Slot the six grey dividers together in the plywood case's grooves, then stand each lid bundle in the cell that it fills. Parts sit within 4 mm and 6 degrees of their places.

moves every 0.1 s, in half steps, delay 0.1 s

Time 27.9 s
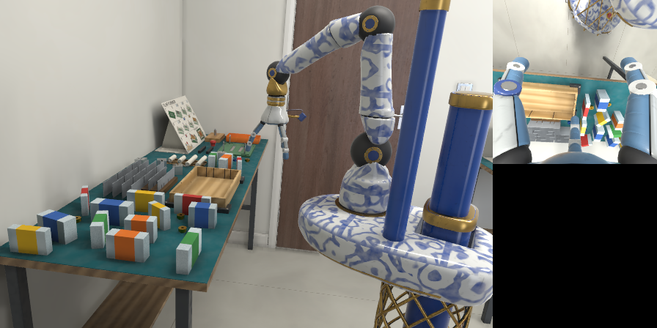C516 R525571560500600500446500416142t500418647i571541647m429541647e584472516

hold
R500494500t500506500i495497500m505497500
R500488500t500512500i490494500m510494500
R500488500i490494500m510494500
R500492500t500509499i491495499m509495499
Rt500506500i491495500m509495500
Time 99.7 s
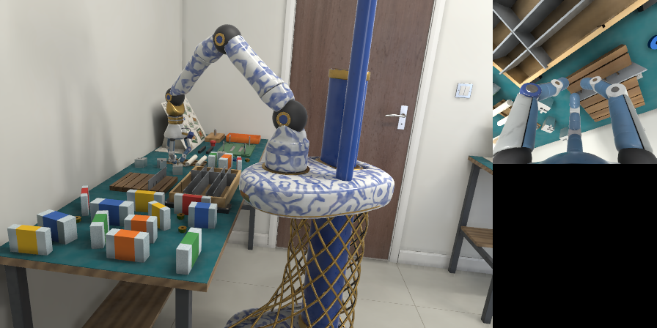C516 R431601618502600501402502480021t500481646i516509646m484509646e482486582

R434504492501550504500
R439512493499542503500
R445520493499534503500
R463526496501520502500
R480526498
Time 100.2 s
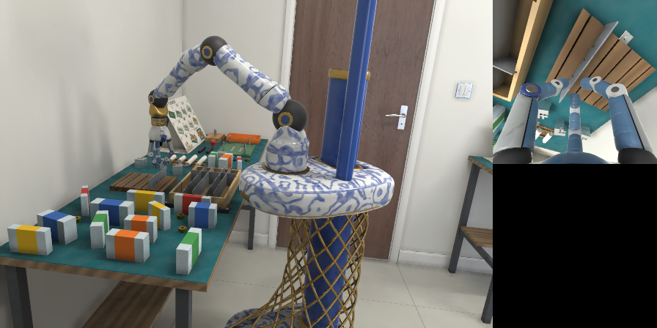C516 R416605616501600500401501514021t500481646i516509646m484509646e472496580

R494516500
hold
hold
hold
R501510497
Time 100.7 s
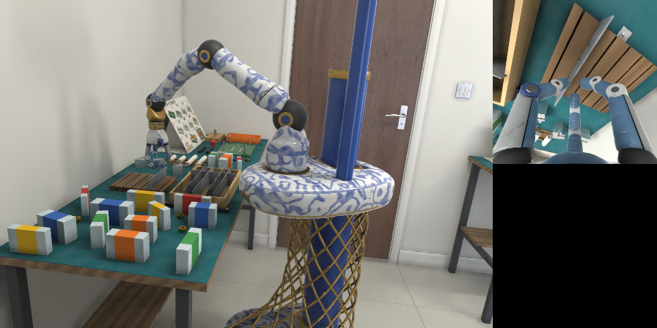C516 R416607616500600500401500514021t500481646i516509646m484509646e472497580

R503520495
R503528495
R502530499
R502526499
R500518500
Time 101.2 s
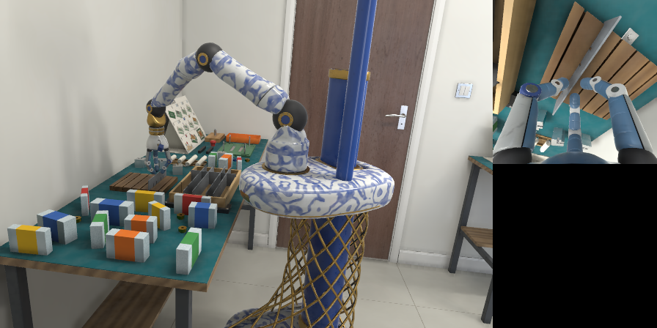C516 R416613615500600500401500514021t500481646i516509646m484509646e470500581

hold
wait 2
Rt500502500i498499500m502499500
Rt500505500i496498500m504498500
hold
Rt500505500i496497500m504498500
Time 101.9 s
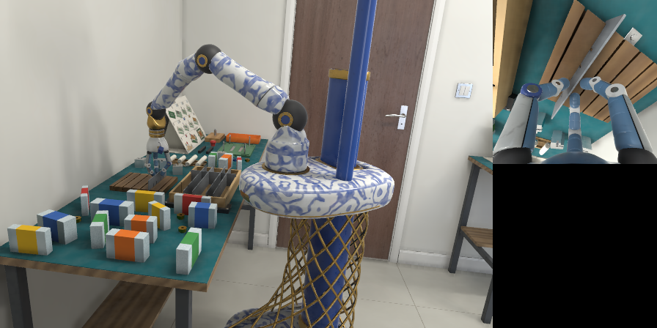C516 R416614615500600500401500514017t500484646i514508647m486508646e470501581

Rt500505500i496497500m504498500
Ri496497500m504498500
Rt500505500i496497500m504498500
Rt500499500i495497500m504498500
Rt500499500i495497500m502499500
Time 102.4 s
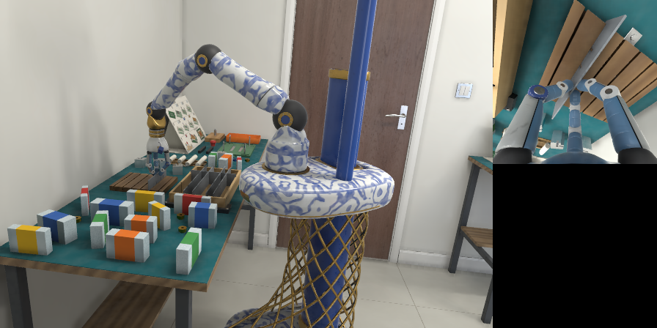C516 R416614615500600500401500514006t500489647i510506647m490506647e470501581

R500498500t500502499m500499499
R502482499t500511496i490494493m509494494
R502460499500502500500t500518491i481489485m519489487
R508434497t500522486i475485477m525485480
R516422492500508500500t500521487i477485479m523486481
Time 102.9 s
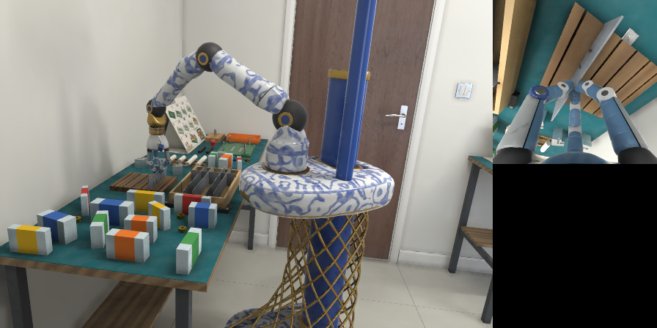C516 R416609615500600500401500515000t500490647i505504646m494504645e472496580

R542428482500528500500t500521487i477485480m523486482
R564444470498550501500
R575466466497562499500m523486482
R571482468497566499500
R566494470499568498500
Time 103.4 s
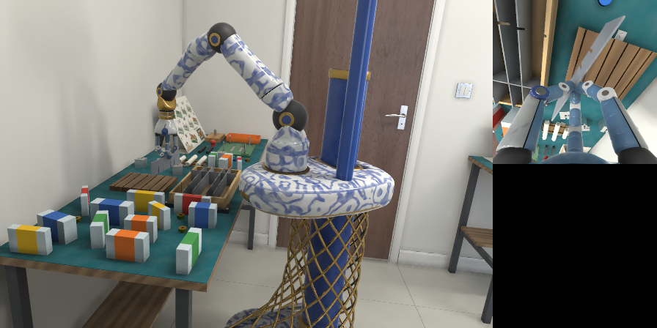C516 R428595610499600500410499544000t500491646i505504646m494504645e481483573

R564498470499568498500
R564498470499566498500
R562498471497566499500
R564500470497566499500
R564500470499564498500
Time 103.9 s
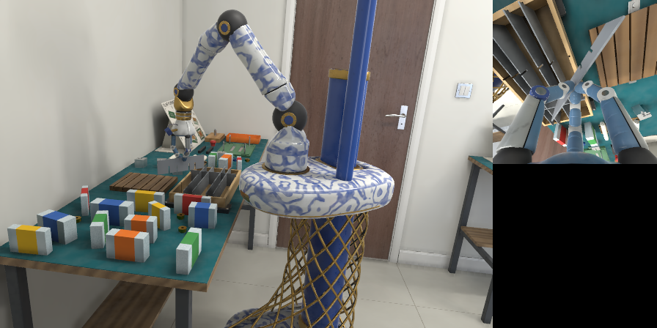C516 R447594602499600499457501590000t500491646i505504646m494504645e490473563

R564500470499560498500
R564500470499556498500
R561502473497548499500
R555506475497538499500
R542514482499524498500
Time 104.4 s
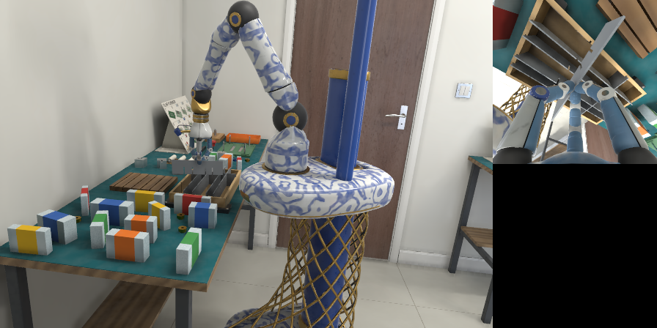C516 R463595595499600498506502600000t500491646i505504646m494504645e498467559

R527518487499514498500
R513512494499506498500
R504504499
hold
hold
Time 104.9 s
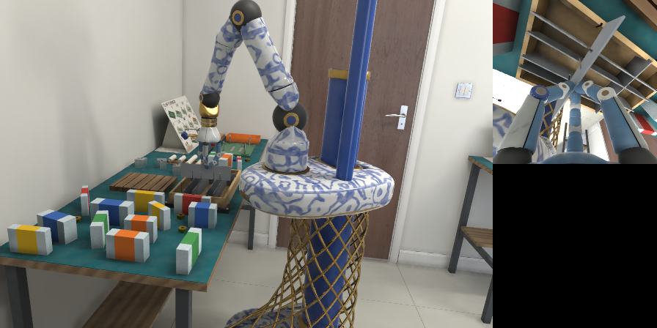C516 R468597593500600498515502599000t500491646i505504646m494504645e498468559

R500502500
R502506499499500503500
R504510499499498504500
R503510497500498506500
R503510497
R502510499
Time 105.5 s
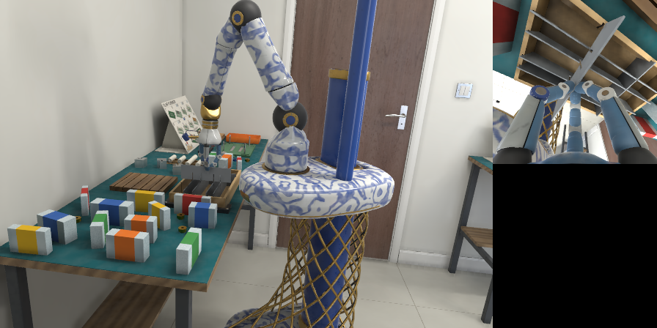C516 R469599592497600498514503599000t500491646i505504646m494504645e498468561

R500510500
R500508500
R500508500
R500510500
R500510500
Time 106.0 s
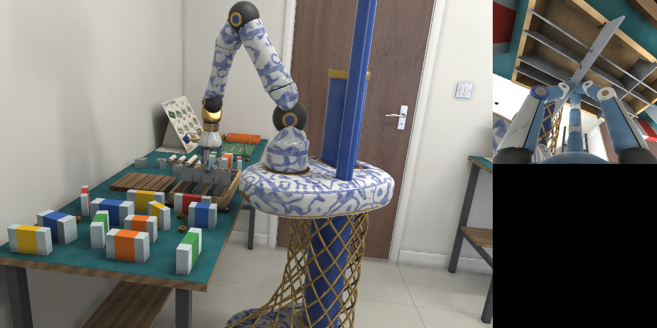C516 R469602592496600498514503599000t500491646i505504646m494504645e496469562

R500510500
R500510500
R500508500
R500506500
hold
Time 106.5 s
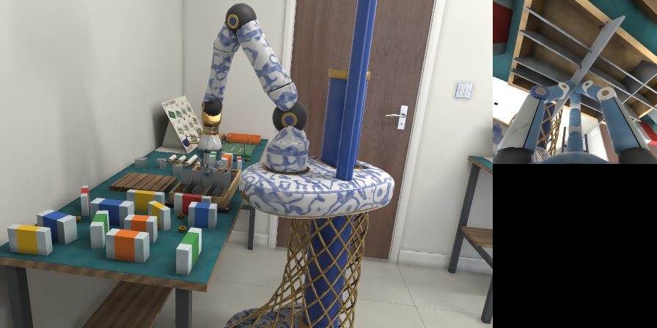C516 R469605592496600498514503599000t500491646i505504646m494504645e495470563

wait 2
R500500500
R500504500
R500510500
R500510500
R500510500499500503500
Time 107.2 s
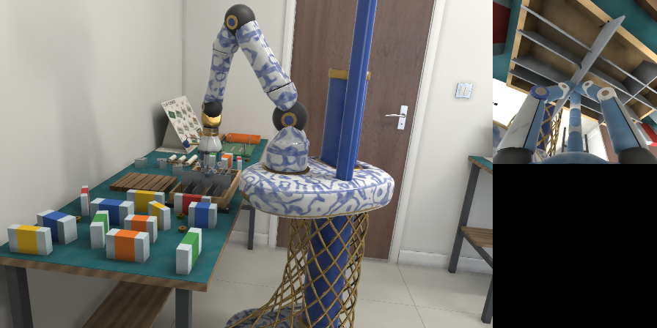C516 R469606592496600498514503599000t500491646i505504646m494504645e494471564

R500510500
R500510500
R500508500
R500508500
R500510500
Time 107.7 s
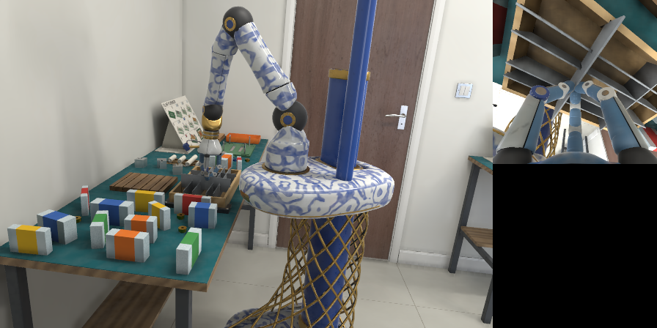C516 R469609592495600497514504599000t500491646i505504646m494504645e492472567

R500510500
R500510500
R500508500
R500508500
R500508500
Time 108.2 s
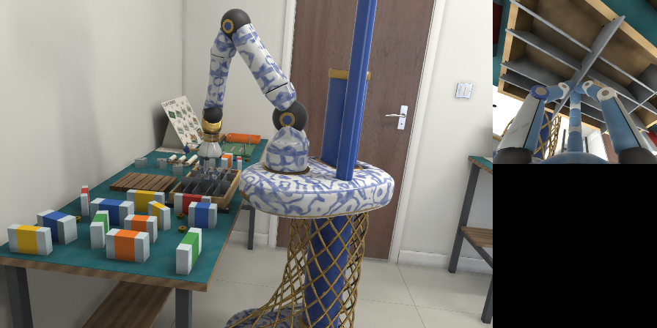C516 R469611592495600497514504599000t500491646i505504646m494504645e491474569

hold
hold
hold
Rt500513493i485490489m515491490
R501500502t500502499i497498499m503498499
Rt500499500i501500500m499500500
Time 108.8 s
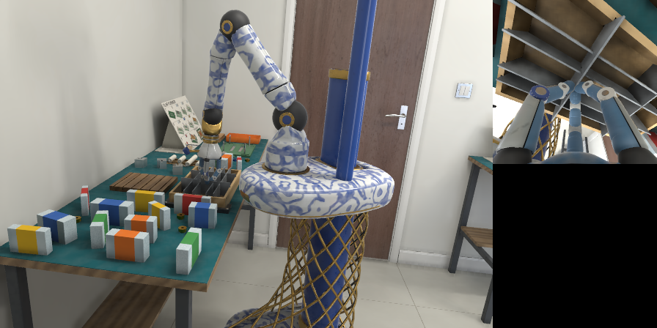C516 R469613592495600497515504599000t500491646i505504646m494504645e490474570

Rt500499500i501501500m499501500
R500496500t500499499i501501499m498501499
R500492500t500498499i502501499
R498474494t500493499i508504499m493503500
R497456484t500486500i513506500m488506501
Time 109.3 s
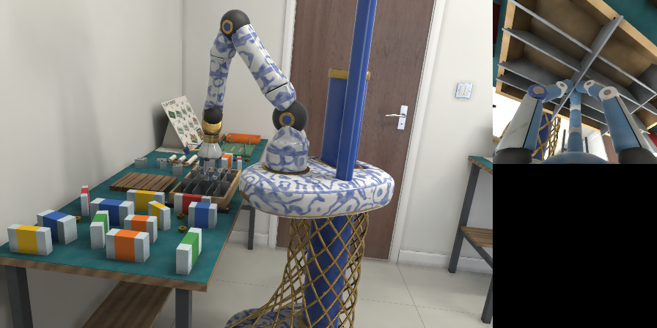C516 R469612592495600497514504599005t500488646i507506646m492506645e491474569

R494448456499498498500t500483501i517508501m484509502
R489452428t500482500i518509501m482510501
R485468399501498497500t500483500i518510501m482510501
R487484378501496496500t500482500i517510500m482510500
R494494367501496496500t500482500i517510500m482510500
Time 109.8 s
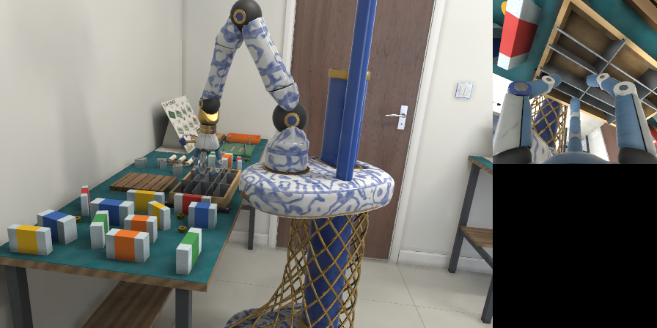C516 R467601578496600497513503599050t500465646i528516647m472517647e499467554

R501498369501496496500t500482500i517510500m483510500
R509500375499496498500t500486500i515508500m486508500
R514500384499496498500t500491500
R516504402
R514510422497498499500
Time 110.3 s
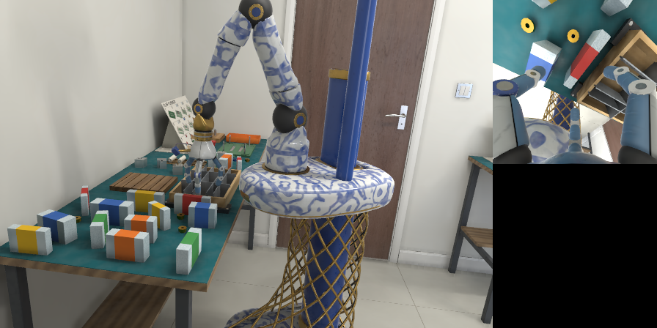C516 R468600545499600499510501600101t500441647i551529647m450529647e506465537

R511518450
R506522473
R503516489
hold
R500500500500500500500
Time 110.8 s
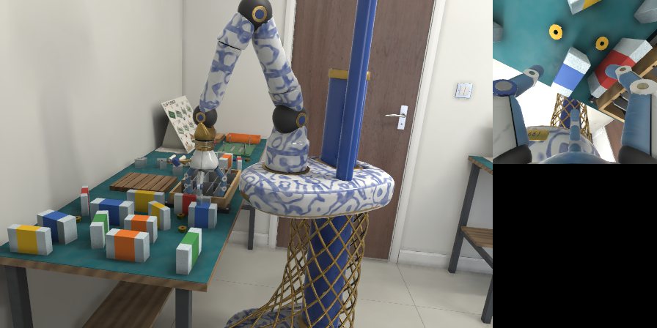C516 R471605533500600498509502600104t500440647i552530647m448530647e504468531

hold
hold
R502508499t500506500i498499500m502499500
R506518498t500512500i493496500m506496500
R505528496500498500500t500514500i490495500m510494500
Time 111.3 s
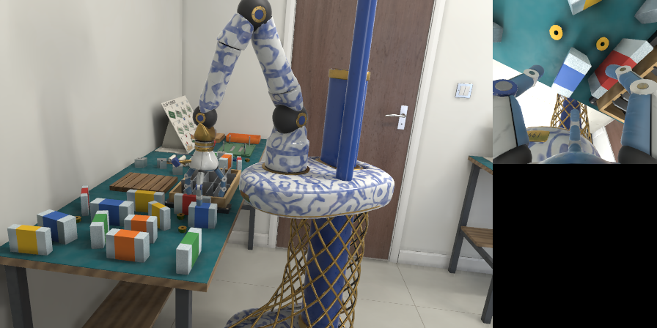C516 R471605533500600498509502600103t500441647i552530647m448530647e504468531

R502532499t500509500i490495500m510494500
R500526500i490494500m510494500
R500516500t500502500i490494500m510494500
R500508500t500507500i490494500m510494500
Rt500512500i489494500m511494500
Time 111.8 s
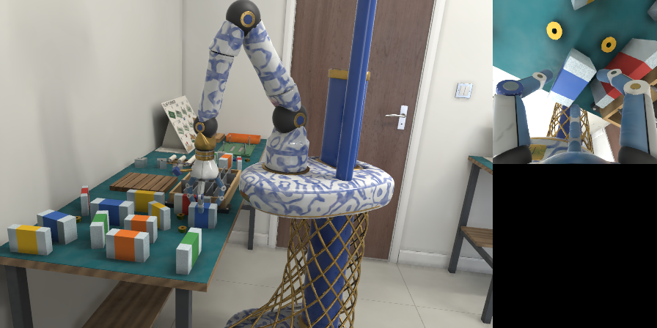C516 R472612532500600498508502600071t500454647i537521647m463521647e496472531

Rt500512500i495497500m505497500
Rt500505500i495497500m505497500
Rt500502499i497497499m503497499
R500496500t500505498i492494497m507494497
R500478500t500510497i489492496m511492496
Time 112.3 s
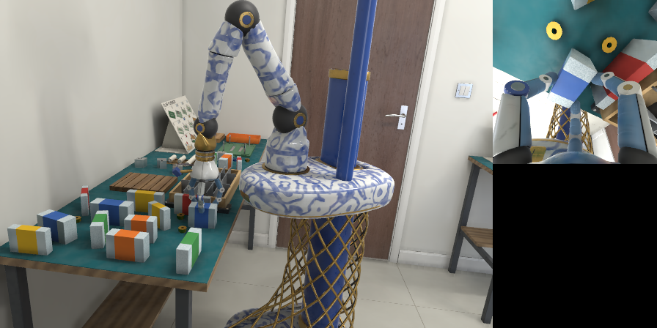C516 R472612532500600498508502600057t500461647i531519647m470518647e496472531

R500456500t500511497
R499432504t500512497
R495416516500504500500i496493498m505493498
R485418551500518500500m504492498
R477432588500532500500i497492498
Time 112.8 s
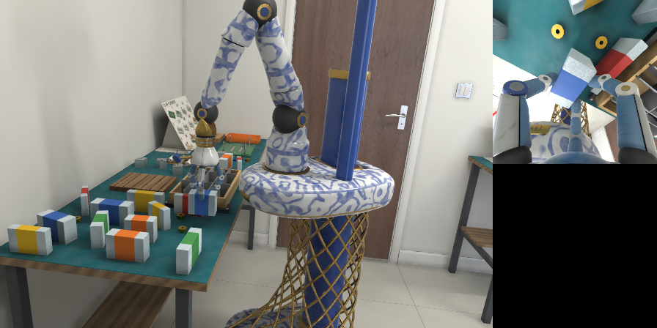C516 R471597535499600497510503599050t500462647i525517645m475517646e514463536

R471458615501546497500
R473478629502556499500m503491498
R480492635502564499500
R487498637502568499500
R494500639502572499500i498492498m502491498
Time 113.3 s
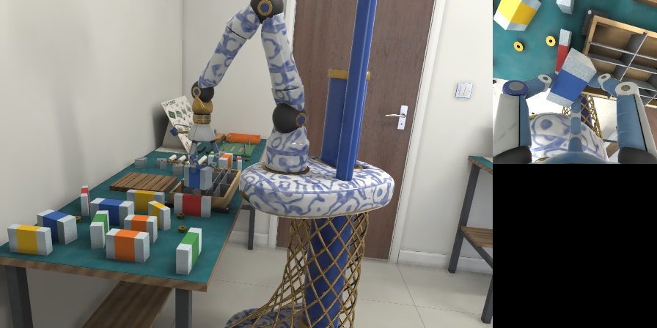C516 R465589562499600497549503587050t500461647i525516645m475516646e512462543

R502502639503574501500
R512500637503574501500
R520500637502572499500i499492499
R528500634502570499500t500511497i493494497m508494497
R535500632503566501500e456528557
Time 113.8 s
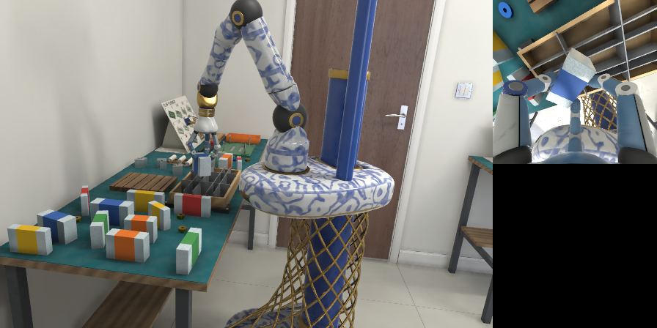C516 R466589601498600498594503534050t500461647i525516645m475516646e494470553

R539500624503558501500e463528561
R540502613502548499500e466530562
R534508594502536499500
R528516573502526499500
R517526545503516501500
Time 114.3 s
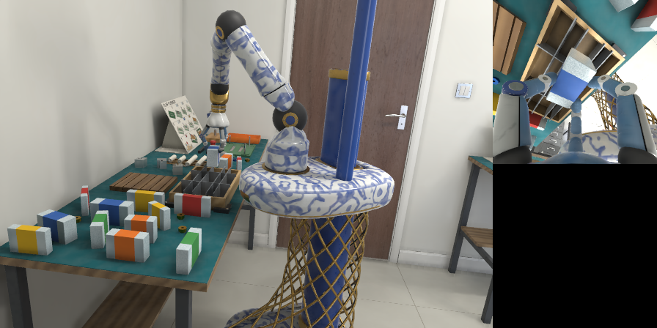C516 R475590630497600499599503490048t500461646i524517645m477517645e485478569

R508528523
R504518507
R503506501
hold
Rt500511498i495494499m504493498
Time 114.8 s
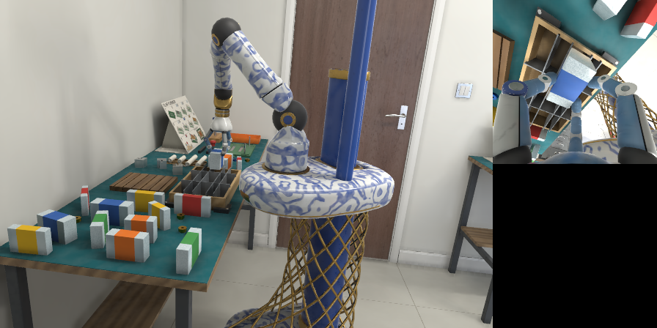C516 R477595635497600500599503486048t500461646i524517645m477517645e484480572

hold
R500502500
R500504500498502501500
R502510499
R502516499
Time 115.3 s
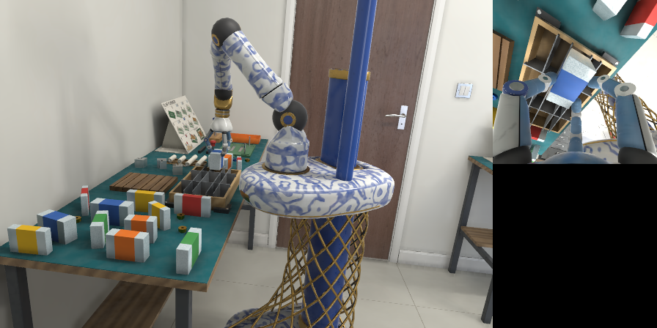C516 R477595635497600500599503485048t500461647i523517646m477517645e483480573

R500522500
R500524500i496493498m504492498
R500530500
R500536500
R500538500i495494497m506494497
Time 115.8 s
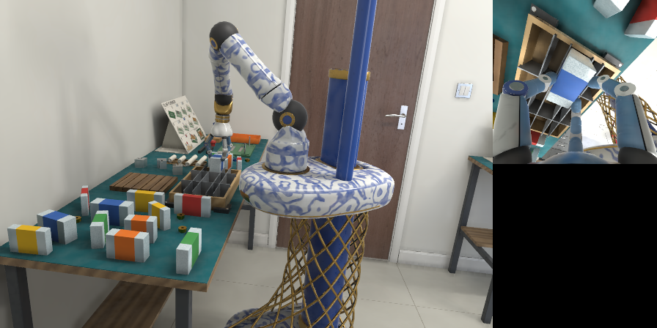C516 R477601635496600499599503485048t500461647i523517646m477516645e481483576

R500538500
R500530500
R500522500
R500510500
hold
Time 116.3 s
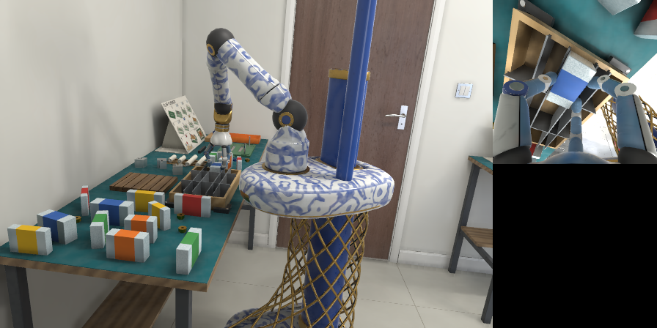C516 R477611635496600499599503485047t500461647i523517645m478517645e479488580

Ri496494498m504494498
hold
R500500500t500508498i497495499m503495499
Rt500503500i499498500m501498500
R502500499t500499500i501500500m499500500
R502496499t500499500i501501500m499501500
R502492499t500498500i502501500m498501500
